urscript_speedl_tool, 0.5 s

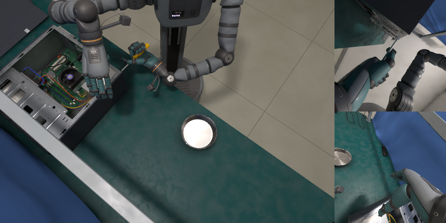R -177 726 384, 0 100 0, 13 0 -99, 96, tips 15 -12 123, 21 106 124, 4 106 125, -13 107 122, -28 104 102. L -120 832 623, -33 -79 52, 77 -54 -33, 0, tips 67 -89 58, 21 -42 63, 8 -36 64, -7 -33 64, -13 -30 60. Camera 1034, 2 93 35, 100 -2 0

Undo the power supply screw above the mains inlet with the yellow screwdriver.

speedl(in_tool([-0.002, -0.001, 0.000, 0.00, 0.00, 0.00]), a=5) # right
rq_move(0) # right
set_thumb([0.000, 0.000, 0.000]) # right
set_index([0.000, 0.000, 0.000]) # right
set_middle([0.000, 0.000, 0.000]) # right
set_ring([0.000, 0.000, 0.000]) # right
set_little([0.000, 0.000, 0.000]) # right
speedl(in_tool([-0.031, -0.097, -0.038, 1.63, -0.36, -0.36]), a=5) # left
rq_move(255) # left
set_thumb([0.000, 0.004, 0.006]) # left
set_index([0.000, 0.000, 0.000]) # left
set_middle([-0.005, -0.015, 0.007]) # left
set_ring([0.000, 0.000, 0.000]) # left
set_little([0.000, 0.000, 0.000]) # left
